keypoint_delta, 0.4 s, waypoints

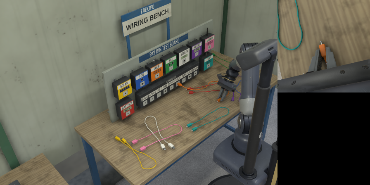R 419 1227 1574, -41 86 -30, -59 -1 80, 14. Base. Camera 1242, -5 58 81, 100 8 0

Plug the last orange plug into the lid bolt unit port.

R477451493487501520506501499 B500500500
